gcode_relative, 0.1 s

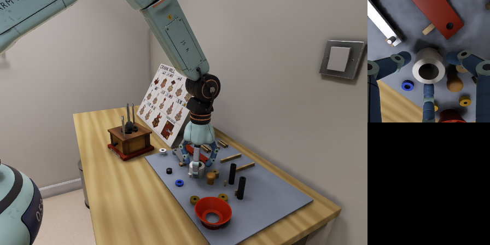R 525 -1 41, -1 0 -100, 39 -92 -1, 58, tips 0 -37 147, 32 18 147, -32 19 147. Base. Camera 210 -494 428, 43 81 -39, 89 -46 3

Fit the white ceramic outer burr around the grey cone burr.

G91 G1 X0.0 Y0.0 Z0.0 A0.0 B0.0 C0.0 S48.9
M100 (thumb) 0.0 2.5 0.0
M100 (index) -2.1 -1.0 0.0
M100 (middle) 2.6 -1.5 0.0
